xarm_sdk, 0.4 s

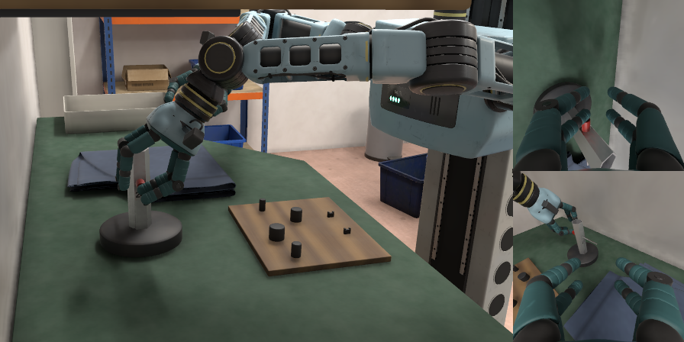R 527 -190 173, 81 37 -45, 41 -91 -1, 47, tips 19 -32 132, 19 31 131, -19 31 131, -19 -31 131. L 712 11 120, 60 -15 -79, 76 -19 62, 23, tips 19 20 131, 19 -20 132, -19 -20 131, -19 19 131. Camera 1014 790 436, -52 -79 -33, -84 54 3
right.set_servo_cartesian([526.7, -190.5, 172.9, -179.0, -63.1, 23.4])
right.set_gripper_position(358)
right.move_thumb(18.5, -31.8, 131.6)
right.move_index(18.6, 31.4, 131.2)
right.move_middle(-18.6, 31.4, 131.2)
right.move_ring(-18.6, -31.5, 131.5)
left.set_servo_cartesian([711.5, 11.1, 120.0, 142.0, 0.0, 75.8])
left.set_gripper_position(177)
left.move_thumb(18.5, 19.7, 131.4)
left.move_index(18.6, -19.7, 131.5)
left.move_middle(-18.6, -19.6, 131.2)
left.move_ring(-18.6, 19.2, 131.3)

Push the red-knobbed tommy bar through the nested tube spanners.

right.set_servo_cartesian([526.7, -190.2, 172.9, -179.1, -63.0, 23.5])
right.set_gripper_position(365)
right.move_thumb(18.5, -32.7, 131.6)
right.move_index(18.6, 31.9, 131.2)
right.move_middle(-18.6, 32.6, 131.2)
right.move_ring(-18.6, -32.6, 131.5)
left.set_servo_cartesian([707.9, 27.8, 124.3, 142.0, 0.0, 75.8])
left.set_gripper_position(289)
left.move_thumb(18.5, 27.7, 131.4)
left.move_index(18.6, -27.7, 131.5)
left.move_middle(-18.6, -27.6, 131.2)
left.move_ring(-18.6, 28.2, 131.2)
